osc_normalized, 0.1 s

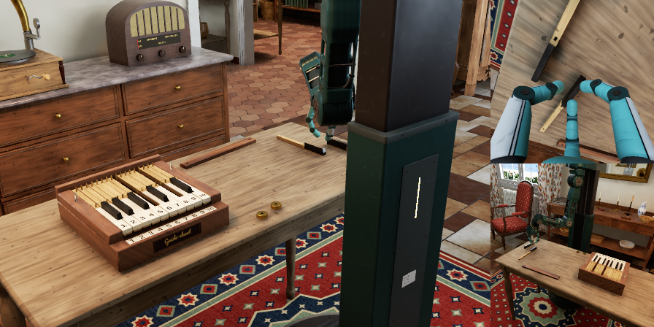R 358 -217 68, 0 2 -100, -14 99 2, 30, tips 0 -23 152, 20 12 153, -20 12 152. Base. Camera -841 900 680, 76 -51 -40, -57 -82 -3

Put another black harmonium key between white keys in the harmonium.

[-0.028, -0.088, -0.010, 0.005, 0.001, -0.027, 0.59, 0.000, 0.000, 0.000, 0.000, 0.000, 0.000, 0.000, 0.000, 0.000, 0.000, 0.000, 0.000]
